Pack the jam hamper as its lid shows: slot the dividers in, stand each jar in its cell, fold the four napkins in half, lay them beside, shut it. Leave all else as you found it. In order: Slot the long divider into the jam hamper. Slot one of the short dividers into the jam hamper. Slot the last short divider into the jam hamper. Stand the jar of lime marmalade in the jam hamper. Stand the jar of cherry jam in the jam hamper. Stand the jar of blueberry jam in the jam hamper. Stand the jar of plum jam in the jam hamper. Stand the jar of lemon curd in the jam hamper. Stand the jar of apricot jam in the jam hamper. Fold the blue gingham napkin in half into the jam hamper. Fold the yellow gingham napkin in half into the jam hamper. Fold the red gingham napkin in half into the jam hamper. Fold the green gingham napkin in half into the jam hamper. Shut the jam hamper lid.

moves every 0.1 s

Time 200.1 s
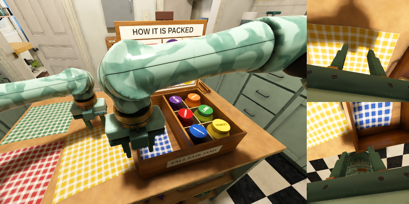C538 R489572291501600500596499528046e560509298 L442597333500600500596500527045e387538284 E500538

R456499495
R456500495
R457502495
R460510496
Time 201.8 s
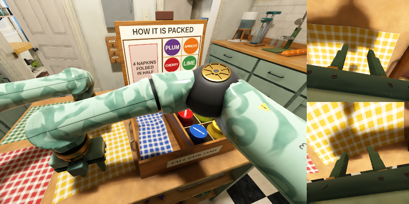C538 R454597288500600500596500528046e525526294 L442597333500600500596500527045e387538284 E500538

R499505499500497500500e499508501 L496505500500497500500
R499509499500495500500 L494508500500496500500
R499511500500494500500 L492509500500495500500
R499512499500494500500 L492511500500494500500
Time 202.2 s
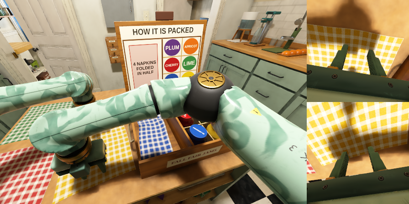C538 R454601288500600500594500534046e524530295 L440601333500600500595500532045e386540284 E500538

R499512499500495500500 L493511500500495500500
R500513499500497500500 L495512500500496500500
R500512500500498500500 L496512500500497500500
R500509500 L497510500
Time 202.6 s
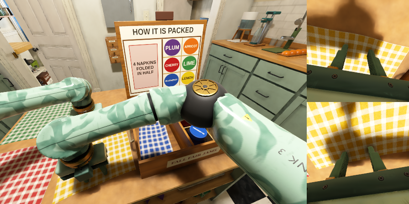C538 R453606288500600500592500539046e524534295 L437606334500600500592500539045e386543283 E500538

R500506499 L499507499
R500503499
R500502499501500500497
hold
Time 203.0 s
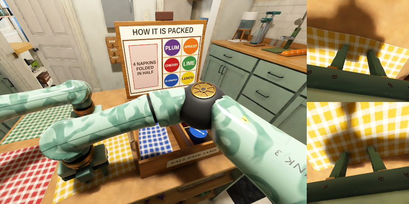C538 R453608288500600500592500539045e523535295 L437608334500600500592500539045e385543283 E500538

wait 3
L500501499
hold
R501502500500500500503 L500502499
hold
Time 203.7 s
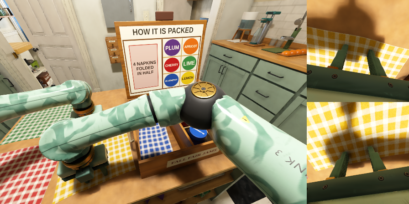C538 R453608288500600500592500539045e523535295 L437608334500600501592500539045e385544283 E500538

hold
hold
hold
R500502499500500500493 L500502499500500501494
hold
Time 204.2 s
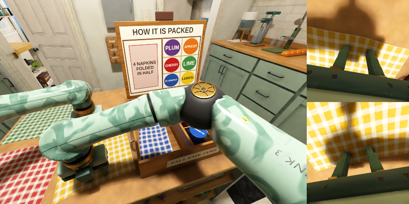C538 R453608288500600500592500539039e523535295 L437608334500600501592500539040e385543283 E500538

hold
hold
R500502500500500500496 L500502499499500500496
hold
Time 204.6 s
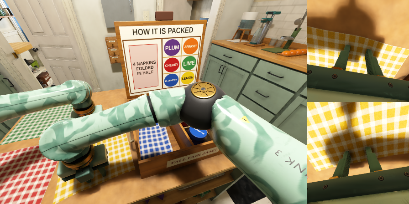C538 R453608288500600500592500539036e523535295 L437608334500600500592500539036e385543283 E500538

hold
hold
R500502500500500500494 L499502499500500501494
hold
hold
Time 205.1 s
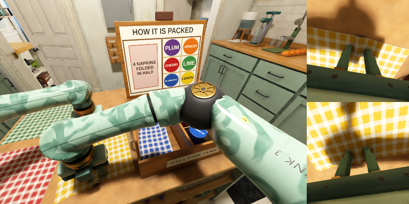C538 R453608288500600500592500539031e523535295 L437608334500600501592500539030e385543283 E500538

hold
R500502499500499500495 L499502499500501500496
hold
hold
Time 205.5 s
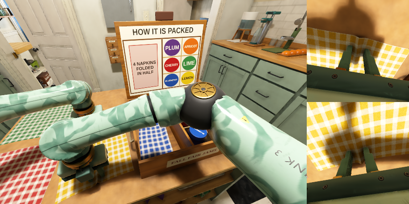C538 R453608288500600500592500540026e523535295 L437608334500600501592499539027e385544283 E500538

hold
R500502500500500500495 L499502500499500501495
hold
L499502500500500500500
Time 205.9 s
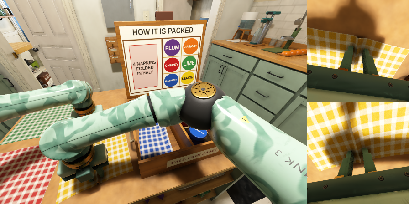C538 R453608288500600500592500540022e523535295 L437608334500600500592500539022e386543283 E500538

hold
R500502500501500500495 L499502499500500500495
hold
hold
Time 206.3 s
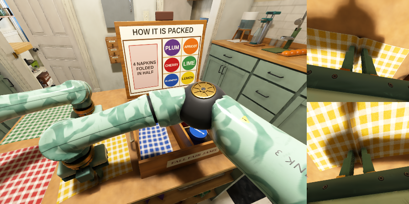C538 R453608288500600501592500540018e523535295 L437608334500600500592499539017e385544283 E500538

hold
R500502500500500500495 L500502500500500501495
hold
hold
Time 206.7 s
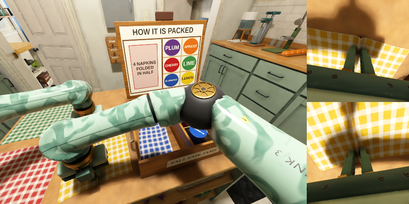C538 R453608288500600500592500540013e523535295 L437608334500600501592500539013e385543283 E500538

hold
R500502500500500500496 L499502499500500500497
L499502499500500500505
L499502499500500500509
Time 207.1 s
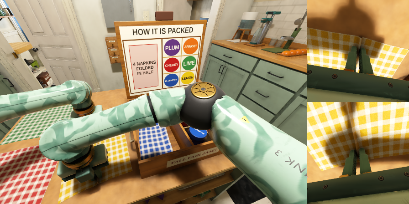C538 R453608288500600500592500540009e523535295 L437608334500600501592500539008e385543283 E500538

hold
R500502500500500500497 L500502500499500500497
hold
R500502499500500500503 L499502500500500501505
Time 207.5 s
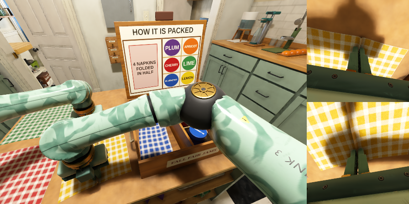C538 R453608289500600500592500540004e523535295 L437608334500600500592500539002e385544283 E500538

hold
R500502499500500500495 L500502499500500500495
L500502500
hold
hold
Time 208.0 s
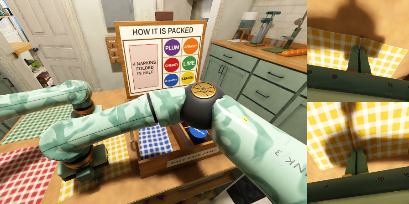C538 R453608289500600500592500540002e523535295 L437608334500600500592500539002e385543283 E500538

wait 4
R500496499 L500496499
R500489499 L500489499
R500480500500501500500 L501479500500501500500
R502474500 L503474500
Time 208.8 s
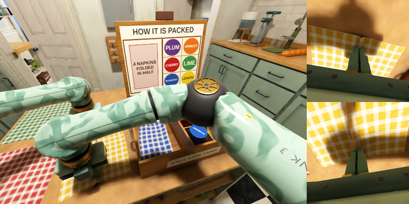C538 R453603288500600500592500539002e524532295 L437603334500600500592500539002e385541282 E500538

R503472500500502500500 L505472500500501500500
R503473500500502500500 L506473500500502500500
R503473500500502500500 L507474501500503500500
R504473500500503499500 L508474501500503500500
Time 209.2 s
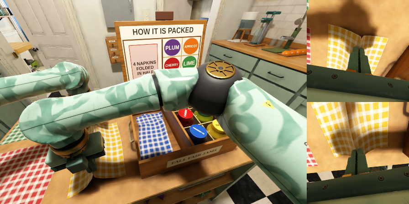C538 R454593289500600500593500537002e526524294 L439593334500600500593500537002e386535283 E500538

R505473500500503500500 L509473501500503501500
R505473500500503500500 L508473501500503501500
R505473500500503500500 L508474501500503500500
R504474500500503499500 L508474501
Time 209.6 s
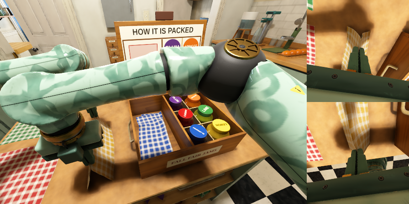C538 R456581289500600500595500532002e529516293 L443581335500600501595500532002e389529285 E500538

R505474500500503500500 L508474501500502500500
R506473501 L509474501500503500500
R507473501500502500500 L510474502500503500500
R508474501 L511474502
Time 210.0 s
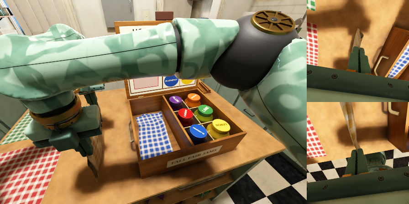C538 R459569289500600501596500529002e532509292 L446570335500600500596500528002e393523286 E500538

R510475502 L511475502500501500500
R512476503500501500500 L512476503
R513476503 L513476504
R514477503 L514477503
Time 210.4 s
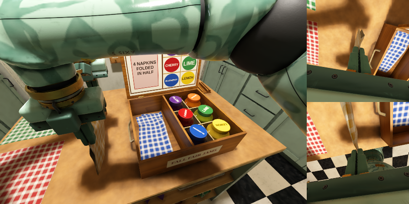C538 R463559291499600501596500528002e537503291 L451560337500600500596500528002e398516288 E500538

R515478503 L515477503
R516479504 L516479504e518489506
R519483505 L520482505e521491508
R523488506 L523487506
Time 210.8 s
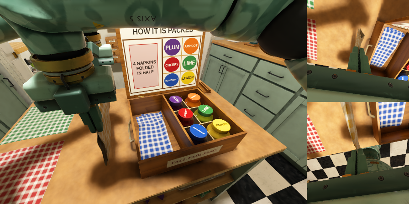C538 R469551292499600501596500528002e543498290 L457551338500600500596500528002e406511290 E500538

R525492506 L525492507
R526496506e523501505 L526497507
R526499507 L526499507
R526500508 L526500507
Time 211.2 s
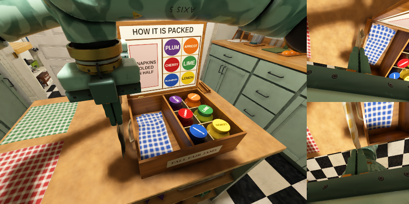C538 R481548296499600501596500528002e554498291 L469549342500600500596500528002e416509294 E500538

R526502507 L526501507
R525505506 L525504506
R520512505 L520511505
R514519504 L515519504
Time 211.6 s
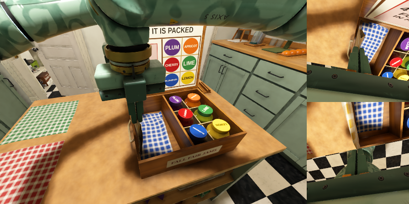C538 R491551299499600501596501528002e564500293 L479551344500600500596500528002e426510297 E500538

R507524502 L508524503
R503525500 L503525501
R501524499 L500524499
R500521500e499516508 L499521499
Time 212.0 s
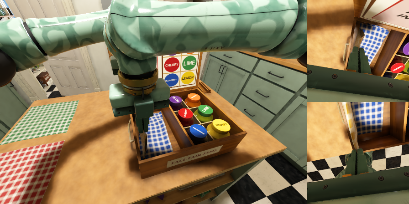C538 R493561299500600500596500528002e566506296 L482562345500600500596500528002e426516299 E500538

R500517500 L499517499
R500513499 L500513499
R500507499 L500508499
hold
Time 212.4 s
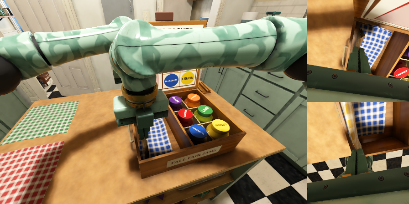C538 R493568300500600500596500528002e566511298 L481568345500600500596500528002e424519300 E500538

R500499499
hold
hold
hold
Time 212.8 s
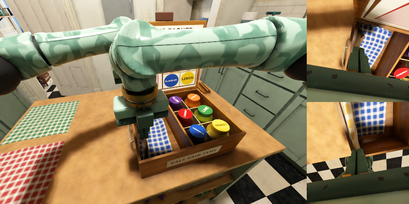C538 R493568300500600500596500528002e566511298 L481568345500600500596500528002e424519300 E500538

hold
hold
hold
hold
hold
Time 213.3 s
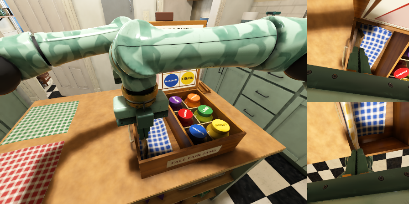C538 R493568300500600500596500528002e566511298 L481568345500600500596500528002e424519300 E500538

R500502499 L500502500
R500505499 L500504500
R499508499 L500507499e498508502
R499510500 L499509499
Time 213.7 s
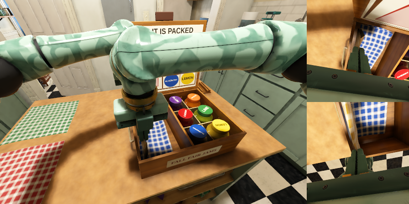C538 R493570299500600500596500528002e566511299 L481570345500600500596500528002e424520300 E500538

R500511500 L499511499
R500510500 L500510500
R500510499 L500510499
R500510499 L500510499
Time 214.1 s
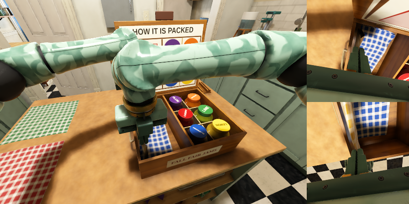C538 R493574299500600500596500528002e566514300 L481575345500600500596500528002e423523301 E500538

R501511499 L501510500
R502510500 L502510500
R502507500 L502508500
R501505500 L501505499
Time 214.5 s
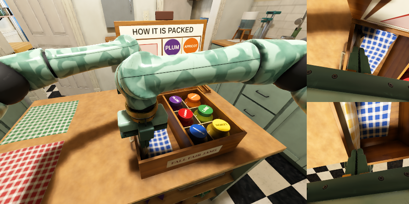C538 R493578299500600500596500528002e566517300 L482579345500600500596500528002e423526301 E500538

L501502499
hold
hold
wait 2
R503500500 L502500500
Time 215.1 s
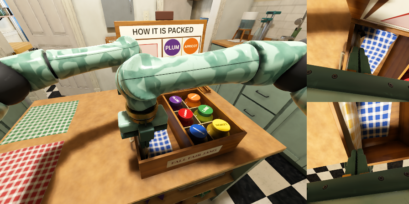C538 R494579299500600500596500528002e566517301 L482579345500600500596500528002e424526301 E500538

R507501501 L506500501
R510502502 L510501502
R512502503500500499500 L512502503
R512503503 L512503503
